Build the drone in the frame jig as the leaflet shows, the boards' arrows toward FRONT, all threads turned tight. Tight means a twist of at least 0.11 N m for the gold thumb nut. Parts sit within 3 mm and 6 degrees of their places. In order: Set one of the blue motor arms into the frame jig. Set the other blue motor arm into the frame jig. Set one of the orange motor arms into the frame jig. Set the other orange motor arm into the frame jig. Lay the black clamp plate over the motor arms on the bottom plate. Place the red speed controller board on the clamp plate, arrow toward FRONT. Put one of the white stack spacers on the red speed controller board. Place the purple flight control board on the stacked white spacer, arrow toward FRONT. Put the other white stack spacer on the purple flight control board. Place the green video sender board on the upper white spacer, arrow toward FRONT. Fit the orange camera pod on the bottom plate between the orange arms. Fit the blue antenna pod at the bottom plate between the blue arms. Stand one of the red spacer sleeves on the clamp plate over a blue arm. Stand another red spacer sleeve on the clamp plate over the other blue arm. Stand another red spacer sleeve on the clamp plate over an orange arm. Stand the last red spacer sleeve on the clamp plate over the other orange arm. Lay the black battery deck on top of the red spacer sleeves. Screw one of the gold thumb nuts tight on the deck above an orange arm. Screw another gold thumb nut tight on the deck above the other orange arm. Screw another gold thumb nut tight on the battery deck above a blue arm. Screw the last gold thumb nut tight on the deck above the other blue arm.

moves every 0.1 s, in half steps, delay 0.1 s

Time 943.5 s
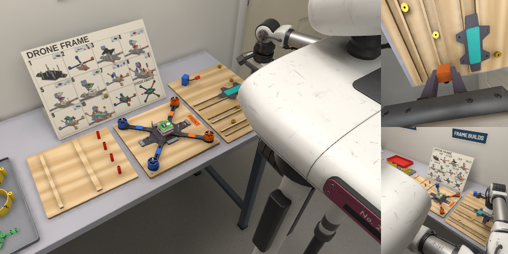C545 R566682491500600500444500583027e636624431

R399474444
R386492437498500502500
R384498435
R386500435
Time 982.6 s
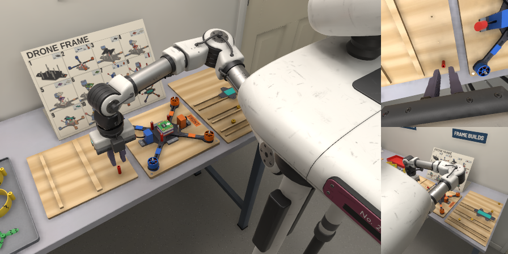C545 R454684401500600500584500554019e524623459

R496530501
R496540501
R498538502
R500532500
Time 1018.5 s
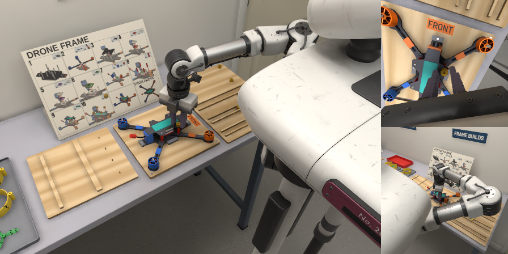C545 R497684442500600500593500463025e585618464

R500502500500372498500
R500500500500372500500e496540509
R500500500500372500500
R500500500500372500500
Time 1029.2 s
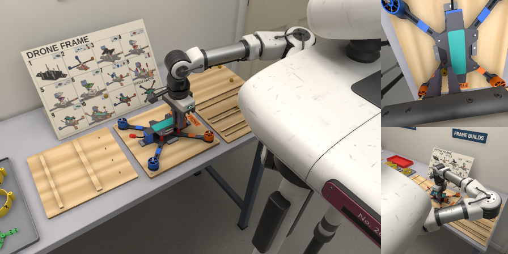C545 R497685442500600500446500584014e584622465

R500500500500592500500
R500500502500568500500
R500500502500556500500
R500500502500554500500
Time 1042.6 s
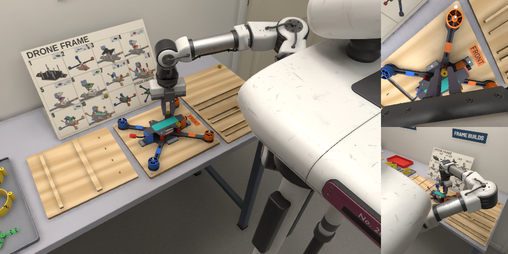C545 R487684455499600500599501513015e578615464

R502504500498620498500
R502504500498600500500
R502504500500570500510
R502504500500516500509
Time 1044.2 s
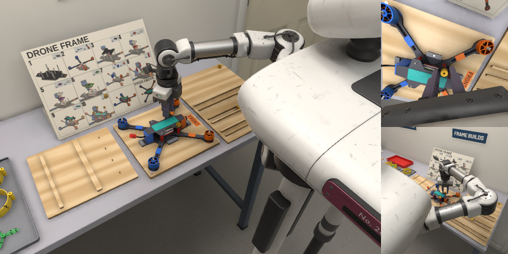C545 R488684455499600500520500598024e578629468

R500500498500372500500
R500500500502372500500
R500500500502372500500
R500500500500372498500
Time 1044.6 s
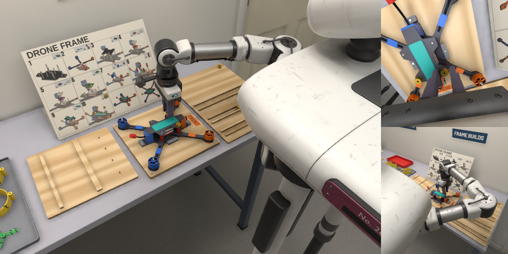C545 R488684455499600500436499577024e577633469

R500500500500372498500
R498500500500374500500
R500500500500374500500e500522502
R500500500500372500500
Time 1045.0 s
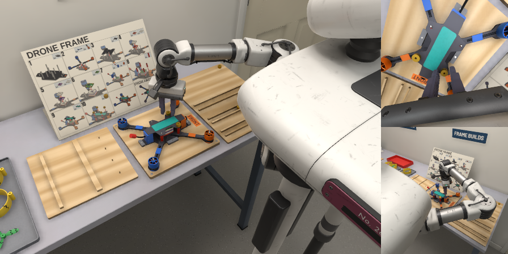C545 R488684455499600500400499499024e577637469

R500502500500372500500
R500500500500372500500
R500500500502376498485
R500500500502396500500
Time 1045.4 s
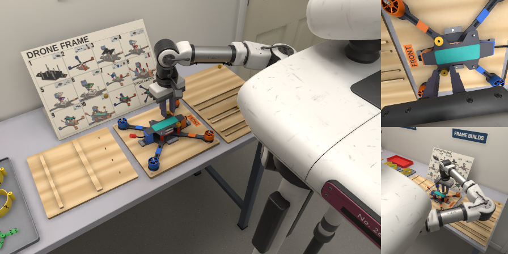C545 R488684455499600500430499429024e576640469

R500500500500424500500
R500500500500458500500
hold
R500500500500498500494
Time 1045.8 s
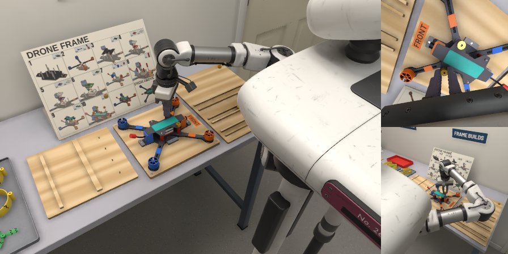C545 R488684455499600500480500402015e576641469

hold
hold
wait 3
R500500500500526500500
R500500500500554500500
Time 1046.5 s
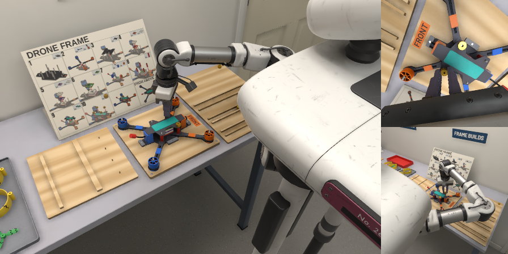C545 R488684455499600500474500403015e576641469

R500500500500588500500e500494500
R500500500500610500500
R500500500500624500500
R500500500498628500500
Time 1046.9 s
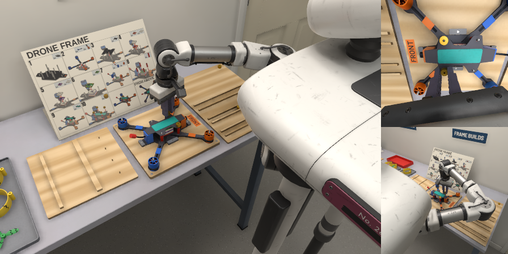C545 R488684455500600501417500444015e576639469

R500500500500628502500
R500500500500628502500
R500500500500628500500e504488499
R500500500498628500500
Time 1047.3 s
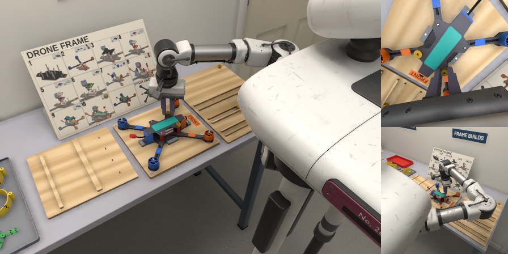C545 R488684455499600500402499518014e577636469

R500500500500628500500
R500500500500628500500
R500500500500628500500
R500500500500628500500e500484498
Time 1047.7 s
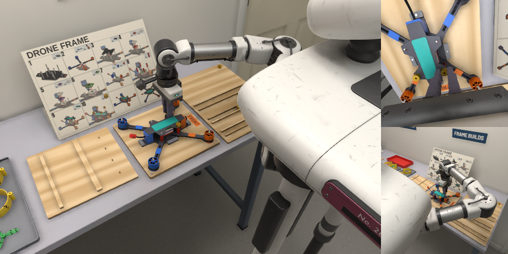C545 R488684455500600500453500588014e577632468

R500500500500628500500
R500500500500628500500
R500500500500628500500
R500500502500628500500
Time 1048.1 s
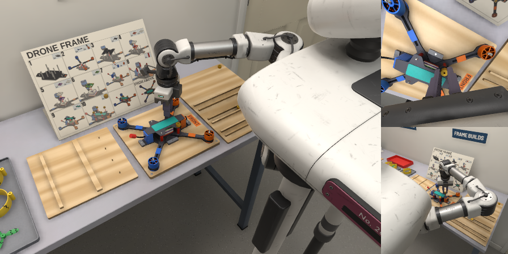C545 R488684455500600500539500592014e577628468

R500500502500628500500
R500500502500628500500
R500500502500628500500
R502500502502628500500e500472492
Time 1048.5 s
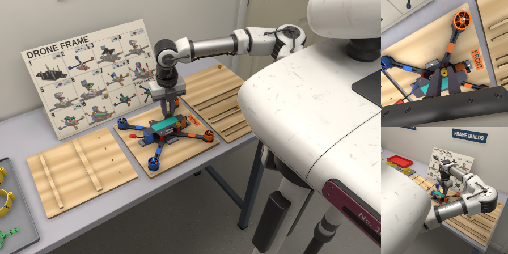C545 R488684455499600500596501527014e578622467

R502500502500628500500
R502500502500624500500
R502500502500602500500
R502500502500572498510
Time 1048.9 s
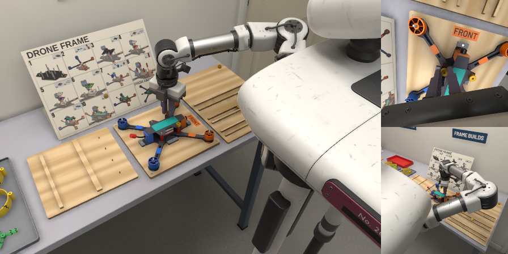C545 R487684455499600500579501438014e577615464

R502500502500518498500
R502500502500464500500
R500500500500416500500
R500500498500388500500
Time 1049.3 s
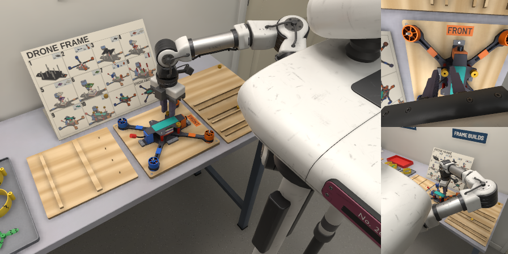C545 R488684456499600500587501450024e578616465

R498500498502376500500
R500500500502372500500e500538510
R500500500500372500500
R500500500500372498500
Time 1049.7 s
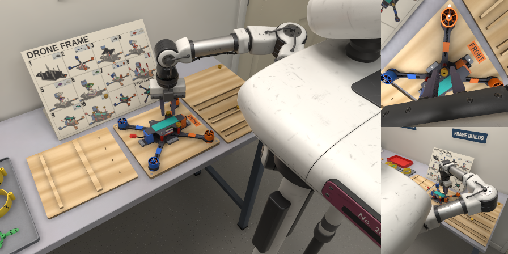C545 R488684455499600500597501525024e578621466

R500500500500372500500
R500500500500372500500
R500500500500372500500
R498500500502372500500
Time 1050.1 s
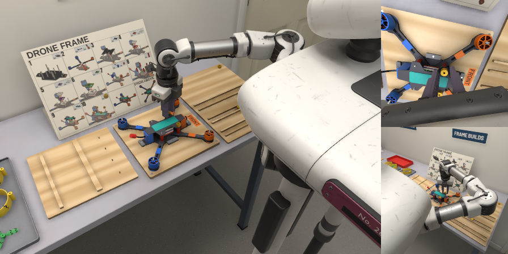C545 R488684455499600500531500595024e578628468

R500502500502372500500
R500500500500372500500e495530505
R500500500500372500500
R498500500500374500500
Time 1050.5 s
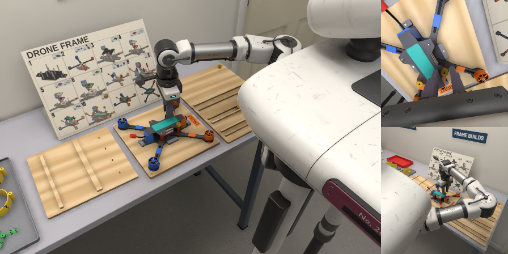C545 R488684455499600500445500584024e577633469

R500502500500374498500
R500500500500372498500
R500500500500372500500
R500500500500372500500
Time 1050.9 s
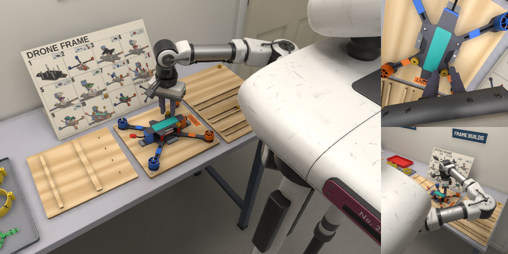C545 R488684455500600500401500510024e577636469

R500500500500372500500e498522502
R500500500500372500500
R500500500500372500500
R500500500502376500484
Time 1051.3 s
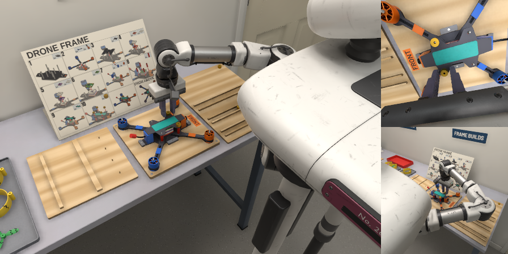C545 R488684455499600500430499429024e576640469

R500500500502398500500
R500500500500424500500
R500500500500458498500
hold
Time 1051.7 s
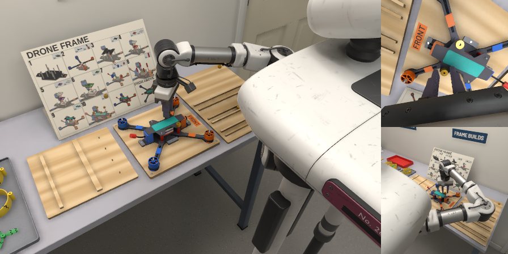C545 R488684455499600500478500402015e576641469

R500500500500498500500
hold
hold
hold
R500500500500524500500
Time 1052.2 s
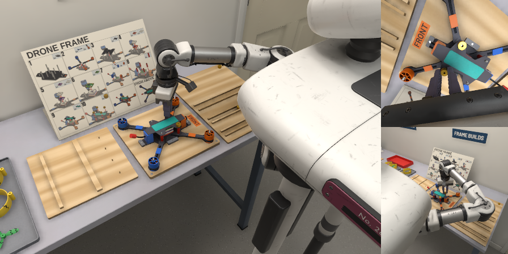C545 R488684455499600500479500402015e576641469

R500500500500554500500
R500500500500588500500e500496500
R500500500500612500500
R500500500500624500500
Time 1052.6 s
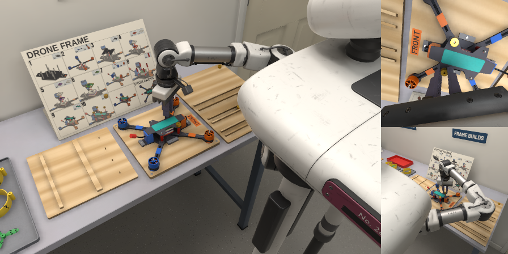C545 R488684455499600500448500414015e576640469

R500500500500626500500
R500500500500628502500
R500500500500628502500
R500500500500628502500
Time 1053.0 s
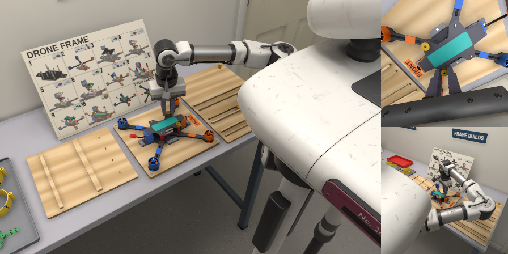C545 R488684455499600500400500496015e577636469

R500500500500628500500
R500500500500628500500e504486499
R500500500500628500500
R500500500500628502500
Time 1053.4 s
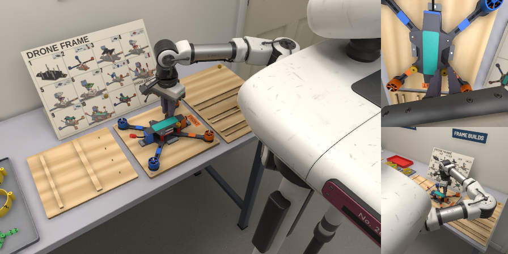C545 R488684455500600500434500576015e577633469

R500500500500628502500
R500500500500628500500
R500500500500628500500
R500500500500628500500
